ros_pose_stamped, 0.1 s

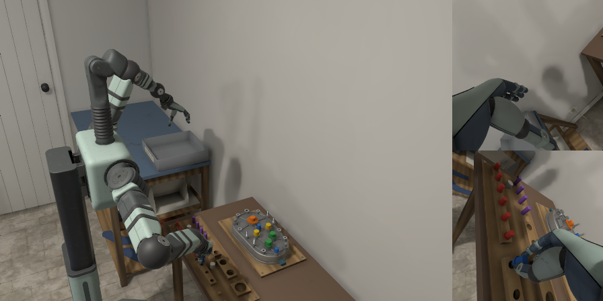R 313 -275 43, -1 1 -100, 77 64 0, 3, tips 13 28 104, 13 52 105, 6 37 60, -8 34 53. L 463 331 347, 0 0 -100, -100 0 0, 81, tips 13 10 103, 18 -89 104, 3 -89 105, -11 -90 102. Base. Camera -140 -1277 1108, 42 78 -47, 89 -46 3
right_pose: {position: {x: 0.3131, y: -0.2745, z: 0.0427}, orientation: {x: -0.423, y: -0.906, z: -0.002, w: 0.005}}
right_gripper: {position: 0.0033}
right_thumb: {thumb_x: 0.0128, thumb_y: 0.0283, thumb_z: 0.1043}
right_index: {index_x: 0.0133, index_y: 0.0518, index_z: 0.1050}
right_middle: {middle_x: 0.0057, middle_y: 0.0368, middle_z: 0.0598}
right_ring: {ring_x: -0.0083, ring_y: 0.0338, ring_z: 0.0528}
left_pose: {position: {x: 0.4627, y: 0.3314, z: 0.3467}, orientation: {x: 0.707, y: -0.707, z: -0.001, w: 0.000}}
left_gripper: {position: 0.0806}
left_thumb: {thumb_x: 0.0126, thumb_y: 0.0103, thumb_z: 0.1033}
left_index: {index_x: 0.0178, index_y: -0.0890, index_z: 0.1043}
left_middle: {middle_x: 0.0034, middle_y: -0.0895, middle_z: 0.1053}
left_ring: {ring_x: -0.0106, ring_y: -0.0901, ring_z: 0.1021}
base: {forward: 0.0000, left: 0.0000, turn_left: 0.000}

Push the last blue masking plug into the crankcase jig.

right_pose: {position: {x: 0.3280, y: -0.2653, z: 0.0611}, orientation: {x: -0.435, y: -0.901, z: 0.001, w: 0.002}}
right_gripper: {position: 0.0001}
right_thumb: {thumb_x: 0.0137, thumb_y: 0.0400, thumb_z: 0.1005}
right_index: {index_x: 0.0150, index_y: 0.0410, index_z: 0.1012}
right_middle: {middle_x: 0.0057, middle_y: 0.0367, middle_z: 0.0568}
right_ring: {ring_x: -0.0082, ring_y: 0.0338, ring_z: 0.0508}
left_pose: {position: {x: 0.4619, y: 0.3314, z: 0.3470}, orientation: {x: 0.707, y: -0.707, z: 0.000, w: 0.000}}
base: {forward: -0.0001, left: 0.0000, turn_left: 0.000}
